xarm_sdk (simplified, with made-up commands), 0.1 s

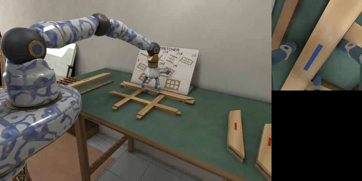R 667 -145 28, 5 -4 -100, -100 -1 -5, 81, tips 0 -51 148, 43 24 147, -39 23 147. Base. Camera -183 -537 404, 79 48 -38, 53 -85 3
arm.set_servo_cartesian([667.3, -144.8, 27.6, -177.0, -2.3, -89.5])
arm.set_gripper_position(485)
arm.move_thumb(0.0, -50.9, 147.8)
arm.move_index(43.2, 23.7, 146.7)
arm.move_middle(-39.1, 23.1, 147.1)
base.move(0.0, 0.0, 0.0)

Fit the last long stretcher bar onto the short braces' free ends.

arm.set_servo_cartesian([667.4, -144.8, 27.6, -177.0, -2.3, -89.5])
arm.set_gripper_position(479)
arm.move_thumb(0.0, -47.0, 146.5)
arm.move_index(42.5, 23.8, 146.5)
arm.move_middle(-41.7, 23.6, 146.9)
